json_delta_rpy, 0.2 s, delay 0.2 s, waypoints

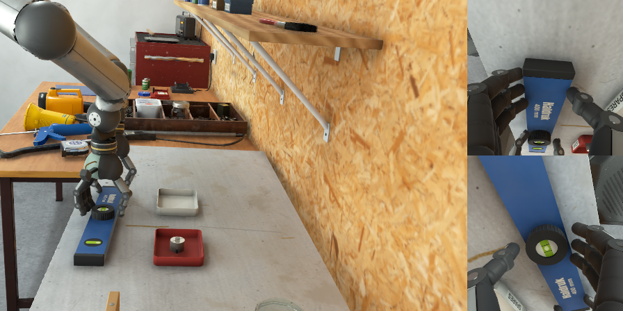R 426 -294 784, 1 1 -100, -79 61 0, 68, tips 0 -43 145, 23 42 147, 0 42 146, -23 41 146. L 485 -134 773, -9 -27 -96, 94 -35 1, 54, tips 0 37 145, 23 -35 147, 0 -34 147, -23 -29 146. Base. Camera 147 -1470 1320, 45 84 -30, 89 -45 8

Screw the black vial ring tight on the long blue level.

{"right": {"position": {"x": 0.9, "y": 1.8, "z": 0.0}, "rotation": {"roll": -0.4, "pitch": 0.0, "yaw": 51.5}, "thumb": {"thumb_x": 0.0, "thumb_y": 0.4, "thumb_z": 0.0}, "index": {"index_x": 0.0, "index_y": -0.1, "index_z": 0.1}, "middle": {"middle_x": 0.0, "middle_y": -0.1, "middle_z": -0.1}, "ring": {"ring_x": 0.0, "ring_y": 0.2, "ring_z": 0.0}}, "left": {"position": {"x": -0.4, "y": -0.3, "z": -3.6}, "rotation": {"roll": 0.6, "pitch": 0.7, "yaw": 0.0}, "grip": 0.30, "thumb": {"thumb_x": 0.0, "thumb_y": -5.5, "thumb_z": -0.2}, "index": {"index_x": 0.0, "index_y": 4.9, "index_z": -0.5}, "middle": {"middle_x": 0.0, "middle_y": 4.1, "middle_z": -0.3}, "ring": {"ring_x": 0.0, "ring_y": 0.6, "ring_z": -0.1}}}
